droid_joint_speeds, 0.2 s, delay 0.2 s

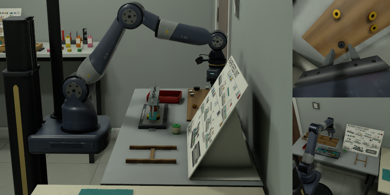R joints 6 43 58 0 79 17, 610 -53 65, 0 0 -100, 38 92 0, 45. Torso joints 340. Base. Camera 464 -1880 570, -7 96 -27, 100 6 -2

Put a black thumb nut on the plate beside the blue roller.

[0.00, 0.09, 0.11, 0.00, -0.21, 0.00, 0.64, 0.000, 0.000, 0.000, 0.00]
